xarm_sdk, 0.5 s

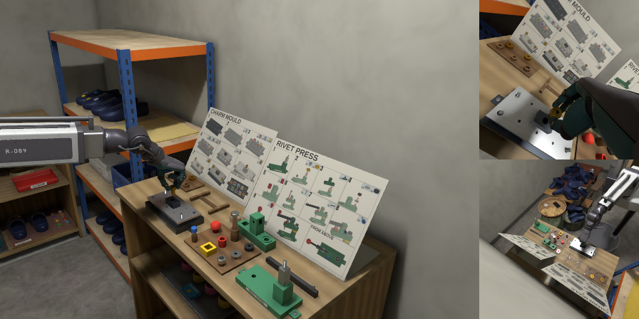R 665 -23 114, 0 0 -100, 99 12 0, 16, tips 15 32 121, 24 63 123, 6 63 122, -8 29 64, -17 31 56. Base. Camera 252 -1070 704, 50 76 -40, 84 -55 1
arm.set_servo_cartesian([665.2, -22.8, 114.2, 179.7, -0.1, 96.7])
arm.set_gripper_position(146)
arm.move_thumb(15.5, 32.1, 121.0)
arm.move_index(23.9, 63.2, 122.6)
arm.move_middle(5.9, 62.9, 122.3)
arm.move_ring(-7.9, 28.5, 64.3)
arm.move_little(-17.2, 31.2, 56.1)
base.move(0.0, 0.0, 0.0)

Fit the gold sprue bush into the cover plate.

arm.set_servo_cartesian([663.0, -25.8, 102.7, 180.1, 0.1, 96.7])
arm.set_gripper_position(9)
arm.move_thumb(17.4, 51.0, 113.9)
arm.move_index(22.4, 53.7, 120.2)
arm.move_middle(5.6, 53.4, 118.4)
arm.move_ring(-8.0, 28.6, 63.8)
arm.move_little(-16.6, 31.0, 57.3)
base.move(-0.1, 0.0, 0.0)
